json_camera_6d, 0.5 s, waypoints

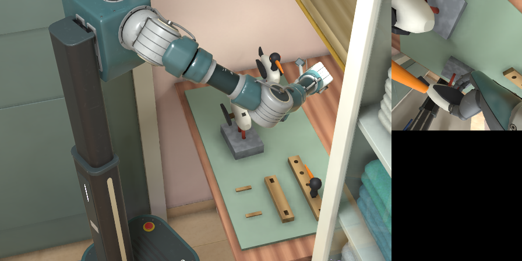R 189 -69 1975, -98 17 -6, 8 70 71, 35, tips 14 21 124, 23 72 125, 6 72 125, -10 43 56, -22 42 51. Base. Camera 2290, -3 -71 -70
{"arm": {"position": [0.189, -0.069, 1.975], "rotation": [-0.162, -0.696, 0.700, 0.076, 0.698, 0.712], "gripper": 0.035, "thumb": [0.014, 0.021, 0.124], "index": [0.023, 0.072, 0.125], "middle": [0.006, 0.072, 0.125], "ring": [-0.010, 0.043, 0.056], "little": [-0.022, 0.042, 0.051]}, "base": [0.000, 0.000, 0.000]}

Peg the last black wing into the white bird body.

{"arm": {"position": [0.188, -0.070, 1.975], "rotation": [-0.164, -0.695, 0.700, 0.073, 0.699, 0.711], "gripper": 0.039, "thumb": [0.014, 0.019, 0.125], "index": [0.024, 0.074, 0.125], "middle": [0.006, 0.073, 0.125], "ring": [-0.010, 0.043, 0.056], "little": [-0.021, 0.042, 0.051]}, "base": [0.000, 0.000, 0.000]}
